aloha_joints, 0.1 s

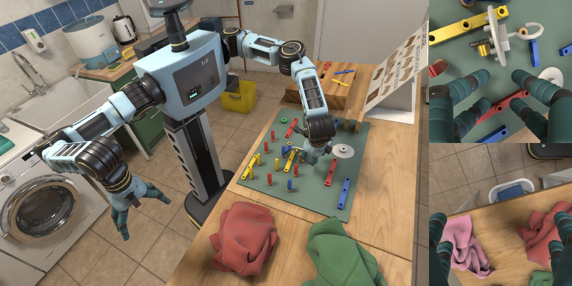R joints -49 84 66 114 -86 108 110, 361 -441 258, 0 0 -100, 0 100 0, 112, tips 19 -66 131, 19 66 131, -19 66 131, -19 -66 131. L joints 87 9 -105 55 -90 98 133, 530 130 96, -18 35 -92, 11 94 33, 22, tips 19 19 131, 19 -19 131, -19 -19 131, -19 19 131. Torso joints 727. Base. Camera 796 -450 776, -62 40 -68, 67 71 -19
[1.516, 0.148, -1.830, 0.965, -1.571, 1.707, 2.313, 0.20, 0.019, 0.019, 0.131, 0.019, -0.019, 0.131, -0.019, -0.019, 0.131, -0.019, 0.019, 0.131, -0.847, 1.471, 1.158, 1.992, -1.505, 1.878, 1.917, 1.00, 0.019, -0.066, 0.131, 0.019, 0.066, 0.131, -0.019, 0.066, 0.131, -0.019, -0.066, 0.131, 0.727, 0.000, 0.000, 0.000]

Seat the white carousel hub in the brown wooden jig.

[1.516, 0.157, -1.833, 0.982, -1.576, 1.701, 2.351, 0.20, 0.019, 0.019, 0.131, 0.019, -0.019, 0.131, -0.019, -0.019, 0.132, -0.019, 0.019, 0.131, -0.847, 1.471, 1.159, 1.993, -1.505, 1.878, 1.917, 1.00, 0.019, -0.066, 0.131, 0.019, 0.066, 0.131, -0.019, 0.066, 0.131, -0.019, -0.066, 0.131, 0.727, 0.000, 0.000, 0.000]
